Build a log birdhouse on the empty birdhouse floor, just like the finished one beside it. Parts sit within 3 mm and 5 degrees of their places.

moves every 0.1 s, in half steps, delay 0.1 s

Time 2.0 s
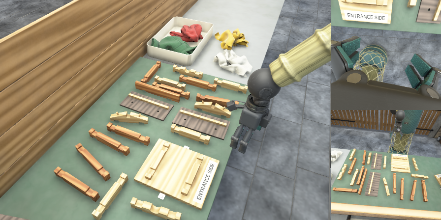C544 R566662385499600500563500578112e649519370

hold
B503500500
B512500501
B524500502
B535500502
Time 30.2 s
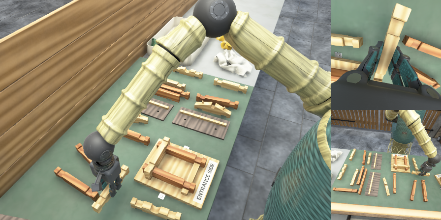C544 R452694361498600500413498549023e533570416

R590448522e563434536
R600468525500498498500e563442536
R606486528e561450536
R610498528500498498500e559456533
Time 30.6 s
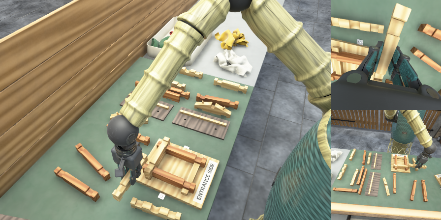C544 R471685365498600500412498547023e546556423

R608504528e556462529
R608508528500498498500
R608512528500498498500
R610514528500498498500
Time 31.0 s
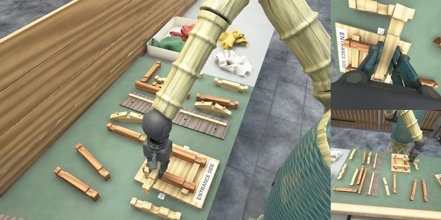C544 R495686372498600500411498546023e559546429

R604514525500498498500e547472516
R600516525e543476516
R584516522
R565516516
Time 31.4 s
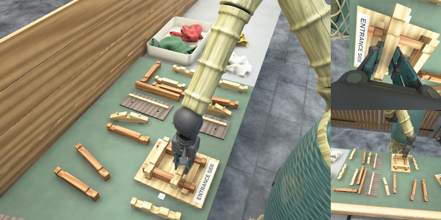C544 R517689377498600500411498545023e570539432

R539514510500498498500
R516508503
hold
hold
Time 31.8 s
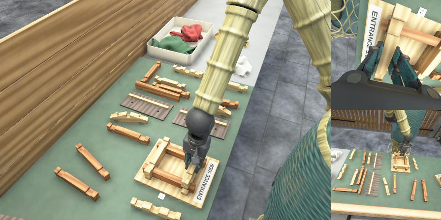C544 R524692379499600500410499544023e572537432

hold
R500514500
R502530502500500502500
R500532502
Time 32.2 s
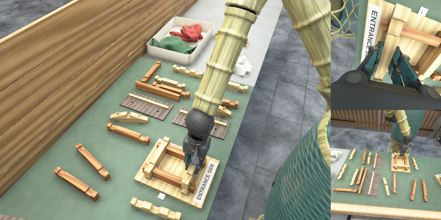C544 R524694379499600500410499544023e571538431

R500526498
R500522498
R500518500
R500512500
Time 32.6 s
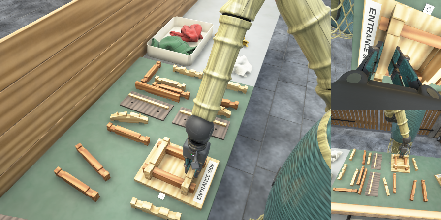C544 R524700379498600500410499544023e566539427

R500506500500500500517e494506499
R500504500e498504502
Re500502500
R500500500
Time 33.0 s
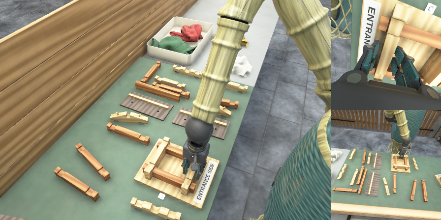C544 R524701379498600500410499544041e564540427

R500494500
R502468500
R505442509500502500500e555478535
R516440540500510500500e578476553
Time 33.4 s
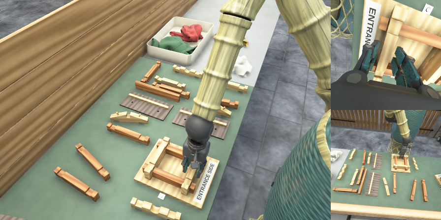C544 R524697380498600500410499544040e567539428

R528454571500520500506e589480560
R534470589500528500500e591486558
R536478596500534498500
R538486596500538498500
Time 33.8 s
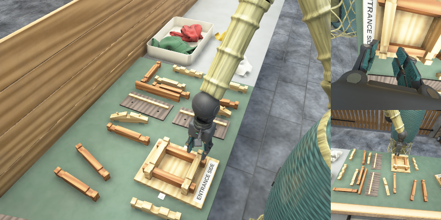C544 R530687395498600500419498558046e585535440

R537490598502540498500e579490537
R537492600502540498500
R537492600500540498500
R537494598500540500500
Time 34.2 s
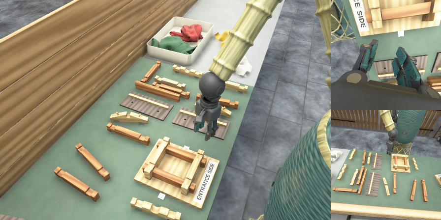C544 R538685417499600500439499579046e603533449

R537494598502538500500e568500524
R537496600502538498500e566502522
R537498600502540498500e562504520
R535500600502540498500e559506517
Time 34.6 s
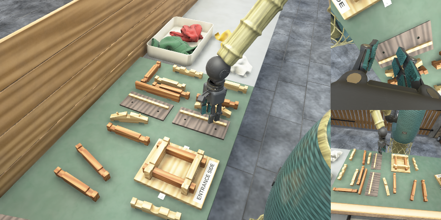C544 R546684438499600499464500593046e620534456

R537500600502538498500e553506515
R537502600502538498500e547508512
R535506600502540498500e541510514
R535512600502540498500e533512515
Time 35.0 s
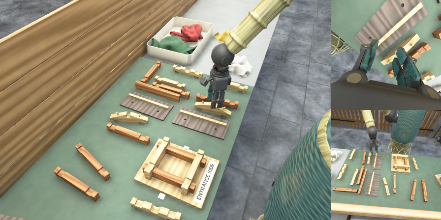C544 R554684459499600499492500600046e633536460

R535518598502538498500e525514516
R534528589502538498500
R529538577502534500500
R519542554502528500500
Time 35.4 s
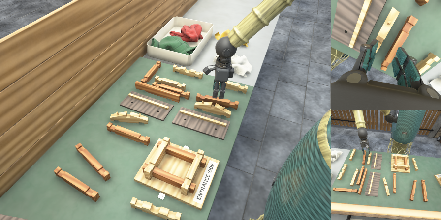C544 R562689479500600499520501598046e639541465

R509540531502520498500
R503524512502512498500
R500508502
hold
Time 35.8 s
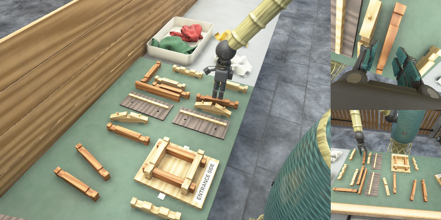C544 R564696485500600500533500594046e635543468

hold
hold
hold
R498498500
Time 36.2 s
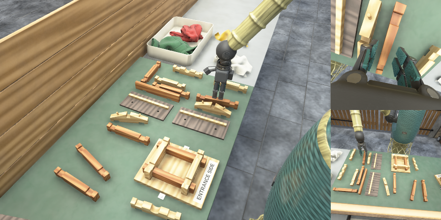C544 R564696485500600500533500594046e635543467

hold
R498498498
hold
hold
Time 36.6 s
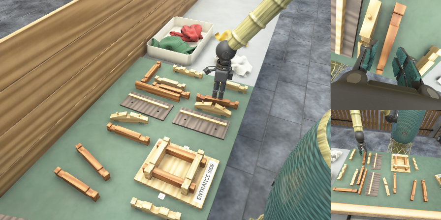C544 R564696485500600500533500595046e635543467

hold
R500522502e491514511
R499544506502500502500
R497556506
R498552502
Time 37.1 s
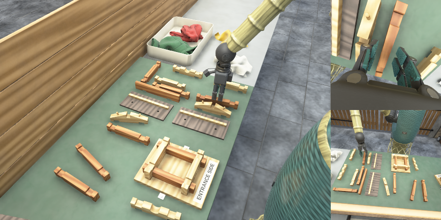C544 R563701485499600500533500595046e632545469

R500538498
R502522498
hold
R500502498
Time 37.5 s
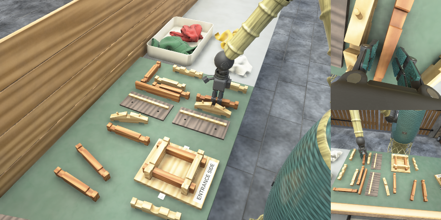C544 R563709486499600501533500595046e625549471

hold
R500500498500500500460
R500500500500500500460
R500500500500500500460
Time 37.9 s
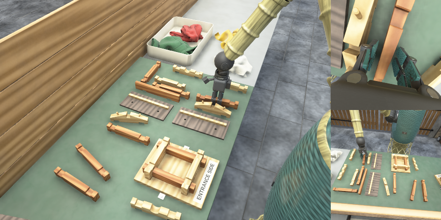C544 R563710486499600501533500595042e624549471

R500498500500500500477
hold
hold
R500486498
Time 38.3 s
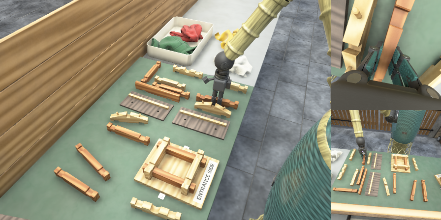C544 R563710486499600501533500595023e625549471

R498462498e533484493
R495436491e548472482
R490416481e549462470
R479410466500502500500e538456459
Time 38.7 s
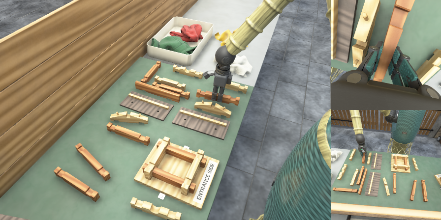C544 R563700485499600501533500594023e630546469

R468416449e518454455
R462430432500502498500e496456453
R457446424
R451460415498504500500
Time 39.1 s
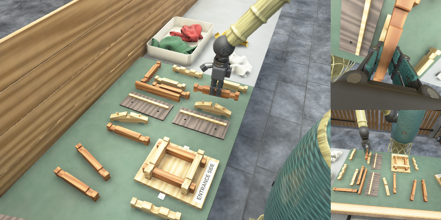C544 R556683473499600502534499594023e634536460

R450472411
R448480409498504500500e447476461
R448488409e441480463
R446494409e435482460
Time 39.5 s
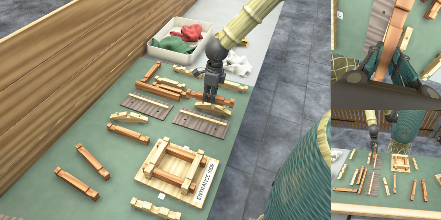C544 R545678454500600501537499593023e624528449

R446500407500502502500e432486458
R448504407500504502500
R446506407498504500500
R446508409
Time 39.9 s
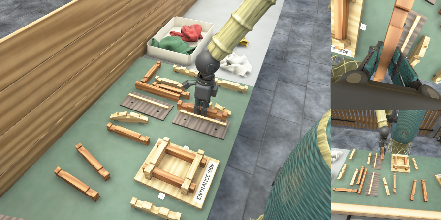C544 R534678434499600501538499592023e609524439

R446510409498502502500
R446510409498504502500e430500450
R446510407e432504450
R446512409500502500500e434508448
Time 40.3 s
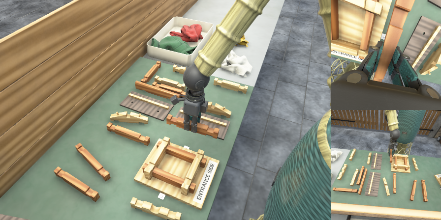C544 R523680414500600501541499591023e592523427

R446512409500504502500e437508444
R446512407
R446512407498502502500
R448514411498502500500
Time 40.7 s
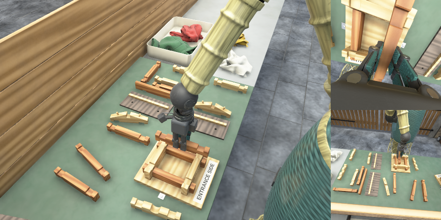C544 R512682394500600501542499591023e578525414

R451514417498504500500
R456514428
R467514445e463516469
R479512466e476512482
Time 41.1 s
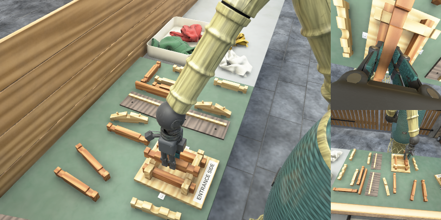C544 R502686377500600501544499590023e566528401

R491506485e491506493
Re500502502
hold
hold
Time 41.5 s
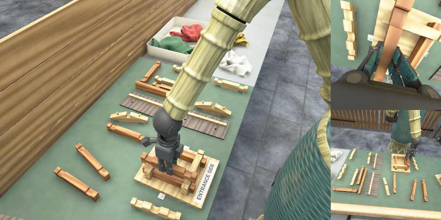C544 R500687374500600500544500590023e563530398

hold
hold
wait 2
R502516502
R502530502502502502500
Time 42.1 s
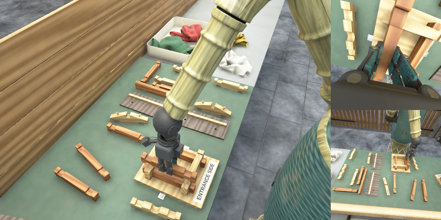C544 R500687374500600500544500590023e563530399

R500534500
R500528498
R500522498
R500516500
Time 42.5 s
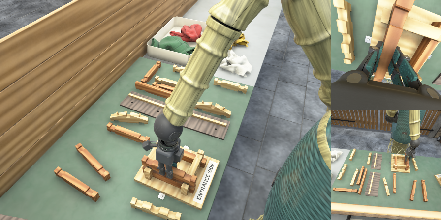C544 R500693374499600501545500589023e559532395

R500512500
R500508500500500500516
hold
hold
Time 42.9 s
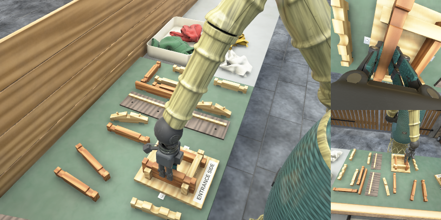C544 R500696374499600501545500589027e556534394

hold
R500494500
R500466500
R495436506e545472532
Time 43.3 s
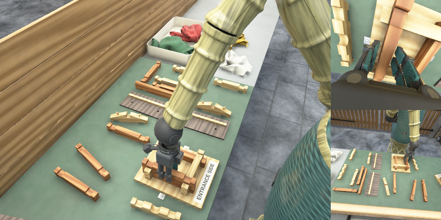C544 R500696374499600501545500590039e557534395

R477432532e543480554
R456446560498500500506e528498567
R438474581498500498500e506518569
R432496588e488534567
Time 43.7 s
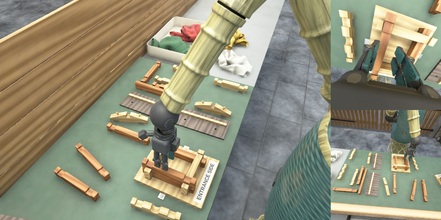C544 R496683381499600500545500589040e565530404

R432512590e476542562
R434518588e473546558
R432522590
R432526588500498500500
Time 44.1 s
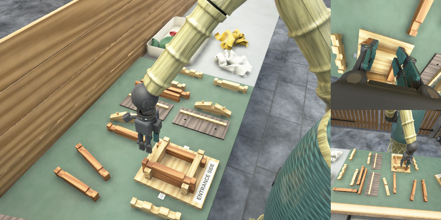C544 R481684400500600500545500589045e561538419

R434528586
R434528586
R436528581e472560540
R441530575e474560538
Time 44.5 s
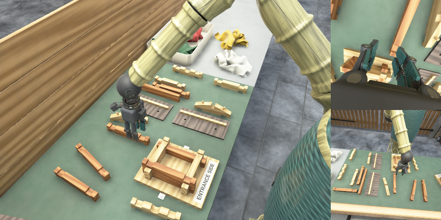C544 R467689419500600499544501590045e555551430

R454530560e475550528
R468526543e480538516
R484514519e489520507
hold
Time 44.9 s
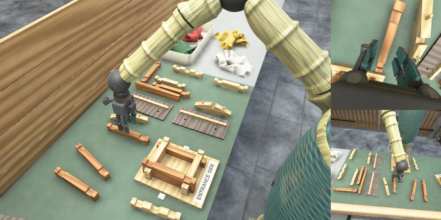C544 R456696433500600499544501590045e550562437

hold
R500500498
hold
hold
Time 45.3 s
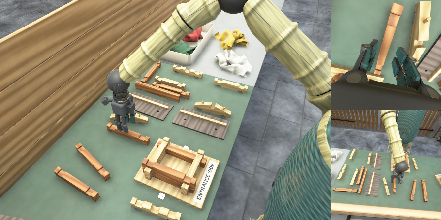C544 R456696434500600500544500590045e550563437

R500520498
R498542496502500500500
R498556498
R498554500
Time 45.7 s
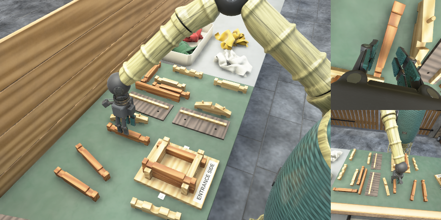C544 R456701433500600500544500590045e547565436

R500540498
R502522498
hold
R500502500
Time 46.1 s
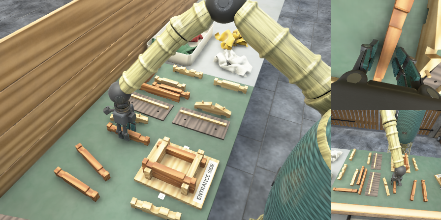C544 R456709433500600501544500590045e544570436

hold
R500500500500500500460
R500500500500500500460
R500498500500500500460
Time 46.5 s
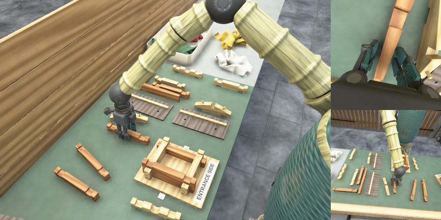C544 R456710433500600501544500590039e544570436

hold
hold
R500500498
R500484498
R502460498
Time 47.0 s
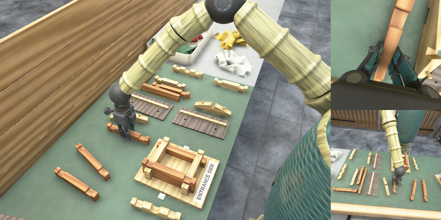C544 R456710433500600501544500590023e544570436

R509432495e532458503
R521410488e544442500
R540408478e553428493
R561420467
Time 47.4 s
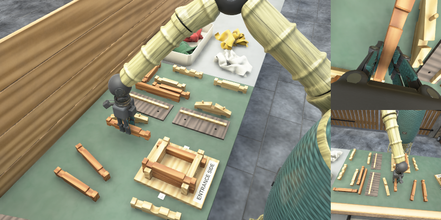C544 R458697432499600501544500590023e550561435

R580440455
R591460448
R595480446e552442481
R599494447
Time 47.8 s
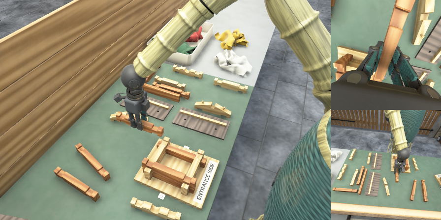C544 R473683423499600501544500590023e562544431

R601502447
R601506445
R595508444e533462469
R591510448e529466470
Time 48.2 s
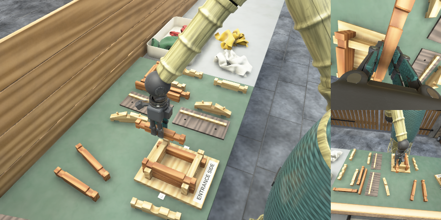C544 R495683412499600501544500590023e571534424

R578512457
R561514467498502500500
R538512479
R515506491
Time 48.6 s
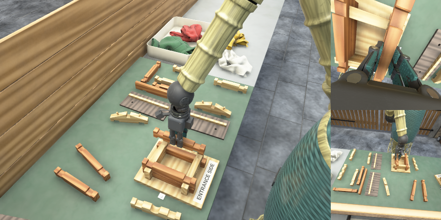C544 R512686402499600501544500590023e576527417

hold
hold
hold
R498516500
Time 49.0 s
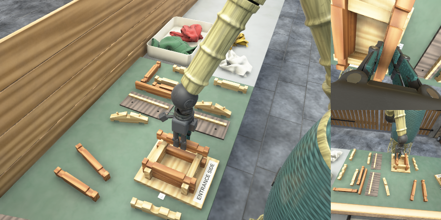C544 R513687401499600500545500590023e576527416

R496534502502500498500
R496536502
R498528500
R502520500
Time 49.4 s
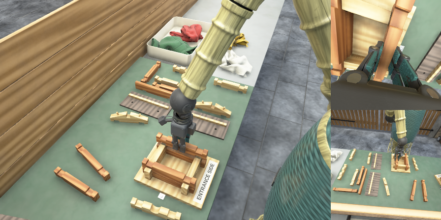C544 R513692401500600501545499589023e570530415

R502516500
R500512500
R500508500500500500516
R500504500
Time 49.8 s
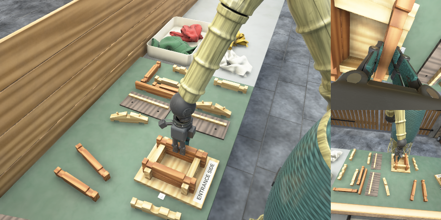C544 R513696402500600501545499590023e567532414

hold
hold
R500494498
R502466500
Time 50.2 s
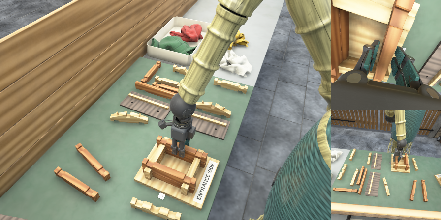C544 R513697402500600501545499590039e566532414

R505436507e562470526
R525432536e582468546
R544450568498500500507e587476558
R554472587e583484562
